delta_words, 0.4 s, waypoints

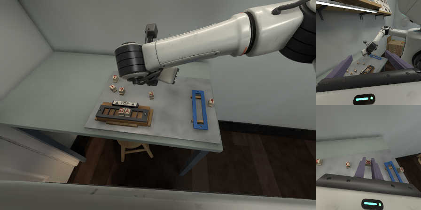R 41 329 395, 36 66 66, 88 -1 -47, 21. L -280 95 125, 84 18 51, 52 -6 -85, 128. Base. Camera 443, 0 80 59, 100 0 0

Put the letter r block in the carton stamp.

R left 29 up 9 near 33 tipaway 1 ccw 25 tipright 1 close 21 L right 0 tipaway 0
